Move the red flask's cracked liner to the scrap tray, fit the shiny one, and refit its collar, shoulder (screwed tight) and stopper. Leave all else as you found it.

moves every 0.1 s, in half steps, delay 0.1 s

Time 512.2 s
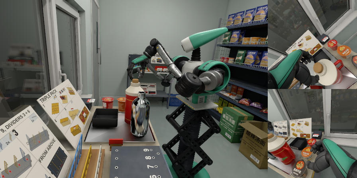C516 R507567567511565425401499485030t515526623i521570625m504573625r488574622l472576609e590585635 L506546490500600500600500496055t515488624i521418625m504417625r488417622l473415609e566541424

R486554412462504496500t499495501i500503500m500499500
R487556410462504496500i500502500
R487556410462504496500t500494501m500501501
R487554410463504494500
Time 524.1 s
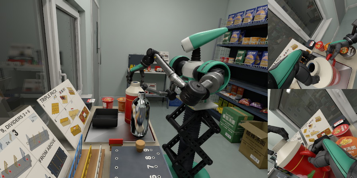C516 R504588514510512401401500490002t515537625i521553625m504555625r487553622l473558610e596609599 L506559492500600500589500454063t515491624i521415625m504411625r487417621l472417610e571550420

Lt500498500m500504500
L497500497m500504500
L497500492t500497500i500503500r501503500l500502500
Lt500492500i500508500m500506500r501509500l500507500
Lt499488500i500512500m500511500r500512500l500510500
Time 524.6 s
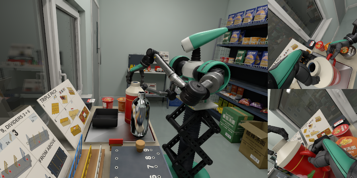C516 R504588514510512401401500490002t515537625i521553625m504555625r487553622l473558610e596609599 L506559492500600500589500454060t516491624i521416625m504415625r487416621l472414610e572550420

Lt499489500i499500500m500512500r500505500l500509499
L500500500t500493499i499504499m501501499r500499500l500500499
Lt502475495i499513498m501504498l500497500
Lt504459488i499523496m501510497
Lt504456485i499525495m500513497
